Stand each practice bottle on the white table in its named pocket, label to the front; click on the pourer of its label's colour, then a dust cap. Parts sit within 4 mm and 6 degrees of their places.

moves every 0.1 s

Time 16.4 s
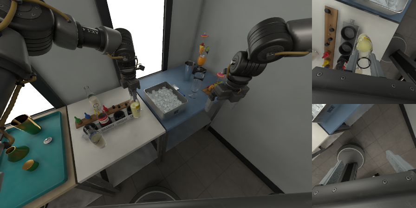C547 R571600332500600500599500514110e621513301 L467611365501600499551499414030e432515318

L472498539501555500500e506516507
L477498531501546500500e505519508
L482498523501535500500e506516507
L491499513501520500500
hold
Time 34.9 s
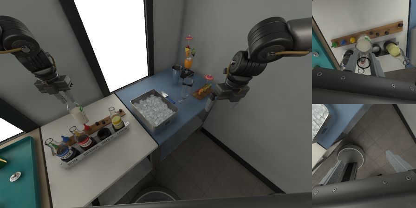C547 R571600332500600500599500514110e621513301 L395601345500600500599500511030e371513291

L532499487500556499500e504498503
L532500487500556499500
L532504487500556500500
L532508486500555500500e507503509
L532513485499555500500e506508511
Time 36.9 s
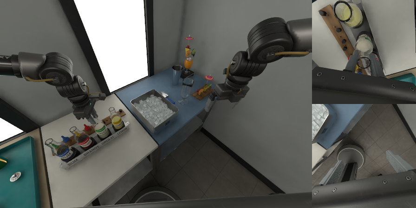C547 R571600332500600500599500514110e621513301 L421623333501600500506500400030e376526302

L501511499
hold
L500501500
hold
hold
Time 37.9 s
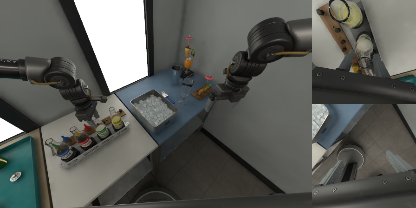C547 R571601332500600500599500514110e621513301 L421626333500600500507500400048e376527303

L500467500
L497463501500499500497
L490471508500496500500
L481486516500492500494e497492493
L468502523500486500500
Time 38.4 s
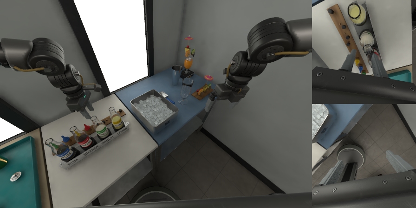C547 R571600333500600500599500514110e621513301 L418612336500600500510500400041e375520299

L458513526500480500500
L452529520500474500500
L452543511500471500500
L459556502500476500500e481544497
L469559498501483500500e485543498
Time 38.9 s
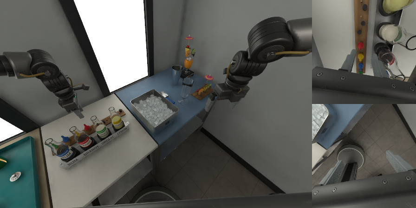C547 R571600332500600500599500514110e621513301 L396627345500600499549499413041e368532297

L481550497501491501500e490536499
L489535497e495524500
L496518498e499512501
hold
L501500500
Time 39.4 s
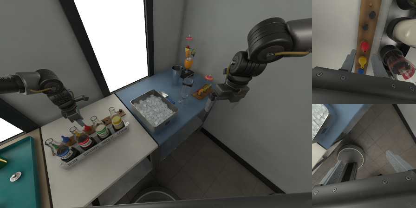C547 R571601332500600500599500514110e621513301 L391643343500600500556500417041e365543297

hold
hold
L500508500500500499497
L500516500500500499496
L500524499
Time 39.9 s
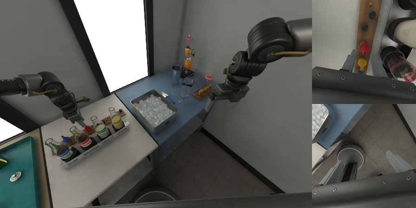C547 R571600333500600500599500514110e621513301 L391647344500600500556500417037e365545297

L501525499500500500497
L501523499
L500518500e500517501
L500512500e498514500
L500506499e498508499
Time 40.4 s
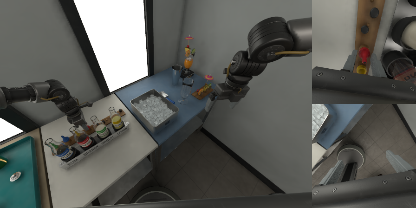C547 R571600332500600500599500514110e621513301 L391656343500600500556500417036e366552298

L500502500e500502500
Le500501500
L500500500500500500464
hold
hold
hold
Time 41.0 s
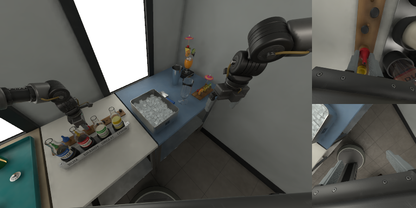C547 R571600332500600500599500514110e621513301 L391656343500600500556500417020e366553298

hold
hold
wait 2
L500491500
L500481500
L500467500
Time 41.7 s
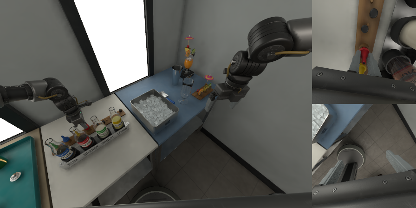C547 R571600332500600500599500514110e621513301 L391651343501600500556500417019e366551298

L500457499
L498446498
L496438496
L496435491
L497436484e493461480
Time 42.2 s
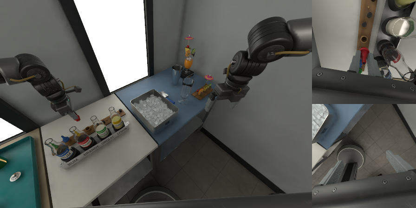C547 R571600332500600500599500514110e621513301 L390624341501600501556500417019e362537291

L506442474e495458478
L515451465e497457476
L525468458e497472480
L529483457e497484485
L526495464499500500500
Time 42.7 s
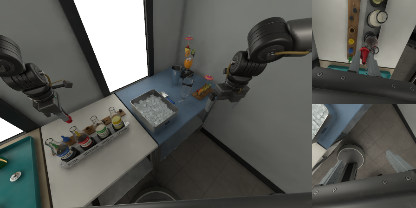C547 R571600333500600500599500514110e621513301 L399606324500600501556501417019e359521281

L518501475
L510502487
hold
hold
hold
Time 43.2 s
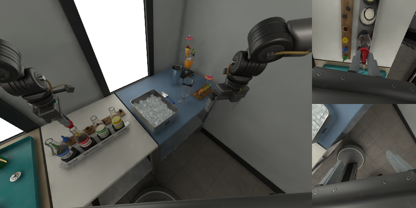C547 R571600332500600500599500514110e621513301 L402606319500600500556500417019e359520280

L500504498504500495500
L499508497506500491500
L498514496505500492500
L498517498503500496500
L500518500
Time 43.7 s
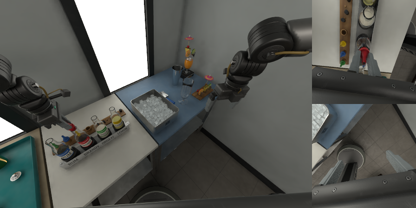C547 R571600333500600500599500514110e622513301 L402612318509599506556500417019e353527274

L501517501
L501515501
L500514499
L499515499
hold
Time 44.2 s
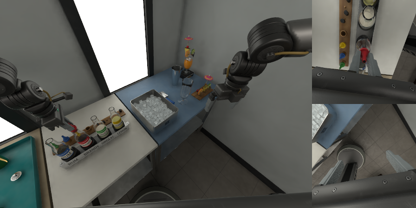C547 R571600333500600500599500514110e620513302 L402615319509599508556501417019e352530276

hold
hold
hold
L498507499
L498501499498500500521
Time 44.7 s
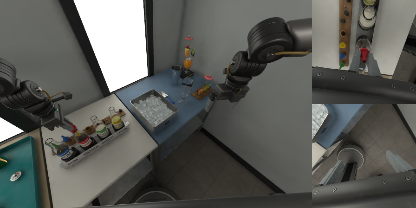C547 R571600333500600500599500514110e620513301 L402615318509599507556501417019e351529275

L499500500
hold
L500500499
hold
L500499499
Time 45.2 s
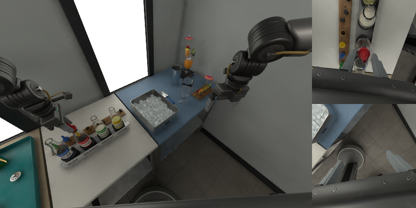C547 R571600333500600500599500514110e621513301 L402615318509599506556500417040e352529275

L500498500
L500490500
L499481501e501488495
L497476504500499501500e503483496
L493476511499496502500e507484502
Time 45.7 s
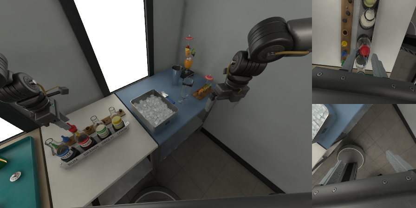C547 R571600333500600500599500514110e621513301 L401607319508599506557500418040e353525273

L485480524497492504500e512486513
L478486534495489506500e518486522
L478490534495489506500e519487523
L483493525496491504500e517487518
L491496513e510491509
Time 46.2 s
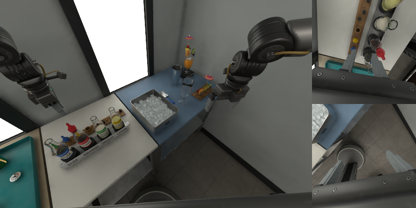C548 R571600332500600500599500514110e621513300 L393601332501600500569499428040e360519281

hold
L499500500501500501500
hold
L500500500
hold
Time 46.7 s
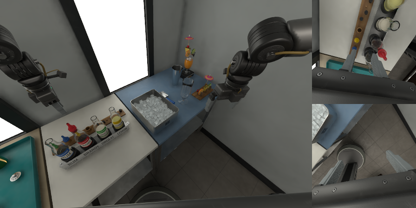C547 R571600332500600500599500514110e621513301 L392601333500600500569500428040e361518282

L498504499
L493512497
L484526494
L476541491
L469553490
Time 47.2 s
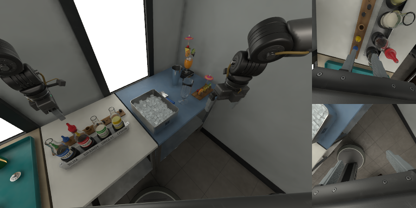C547 R571600332500600500599500514110e621513301 L385613330500600500569500428040e357523280

L466557489
L466558488500500500500
L468555488e484540487
L472547490e487536488
L479535492e490528489
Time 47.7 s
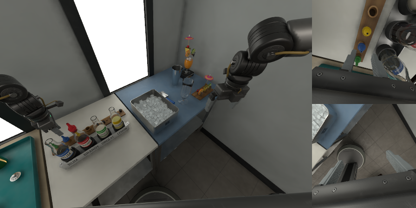C547 R571600332500600500599500514110e621513301 L370639325500600500570500428040e350542275

L488521496e495516494
L495509498e497508496
hold
hold
hold
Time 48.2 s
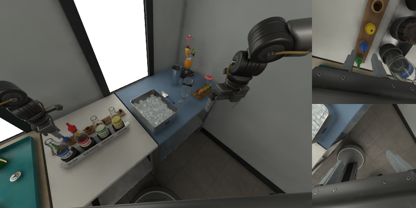C547 R571600332500600500599500514110e621513301 L368643324500600500569500428040e348546274

L500507500
L500516500500500500497
L500523500
L500525500e501517504
L500523500e501516503
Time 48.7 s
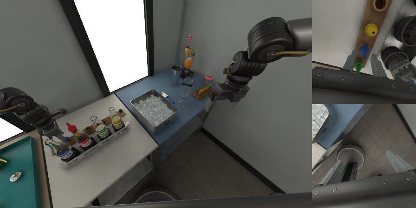C547 R571600332500600500599500514110e621513301 L368650324500600500569500428037e349550275

L499519499e500513502
L499511500
L500505500
hold
hold
L500500500500500500463
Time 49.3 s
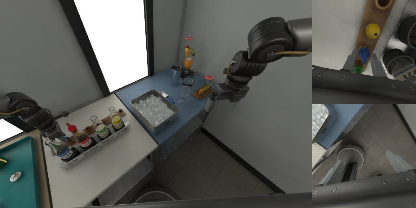C547 R571600332500600500599500514110e621513301 L367656324500600500570500428037e350554276

hold
hold
hold
hold
hold
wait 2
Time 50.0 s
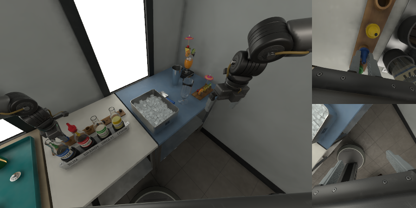C547 R571600332500600500599500514110e621513301 L367656324500600500570500428018e350554276

L500492499
L500481499
L500468500
L501458500
L500446500
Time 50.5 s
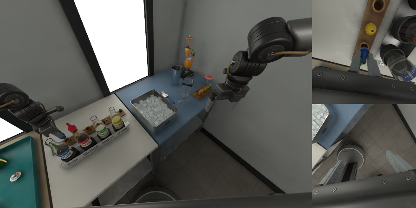C547 R571600332500600500599500514110e621513301 L368643324500600500569500428018e348549273

L500437499e498472490
L502434496e500464490
L506435491e502459489
L514441481e501460483
L523450470e499470479
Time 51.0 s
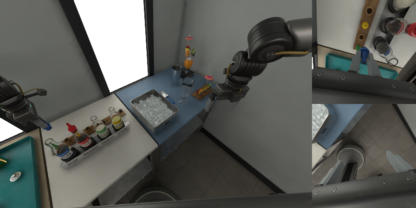C547 R571600332500600500599500514110e621513301 L370615321500600501569501428018e347533266

L530468461e497483479
L532483459e497490482
L527495466
L519500476
L511502487
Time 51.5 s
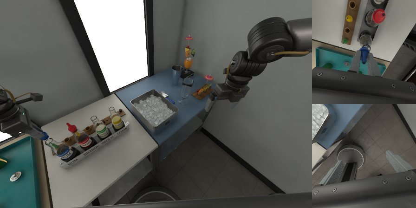C547 R571600333500600500599500514110e621513301 L383606304500600500569501428018e346528258

hold
hold
hold
L500506500
L500512500
L500517499
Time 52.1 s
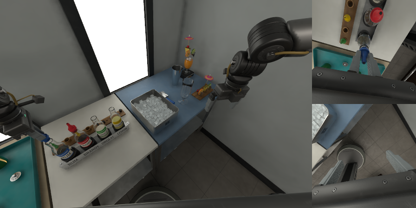C547 R571600333500600500599500514110e621513301 L384608303500600500569500428018e345529258

L500517499
L500516499
L500514500
L500512500
L500513500
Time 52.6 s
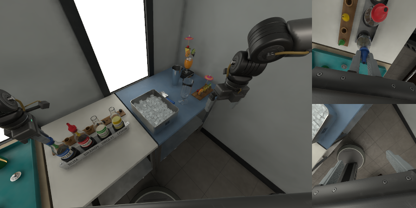C547 R571600333500600500599500514110e621513301 L384614303500600500569500428018e345532260

L500514500
hold
hold
hold
hold
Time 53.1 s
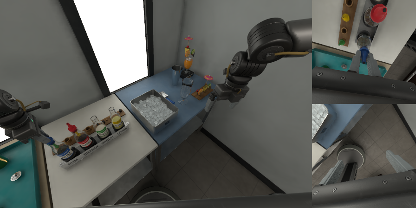C547 R571601333500600500599500514110e620513302 L383614304499600501569501428018e344532260

L499507500
L499501500499500499522
L499500500
hold
hold
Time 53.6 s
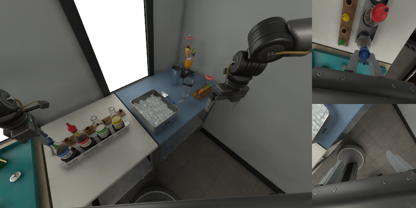C547 R571600332500600500599500514110e621513301 L384614303500600500570500428034e345532259

hold
L500499500
L499498501
L499491501e502492499
L500483500
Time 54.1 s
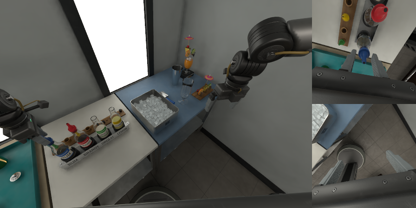C547 R571600332500600500599500514110e621513301 L384613303500600500570500428040e345531259

L500475501
L497474502e503487496
L489481511e503488499
L480493519e503493503
L470503527
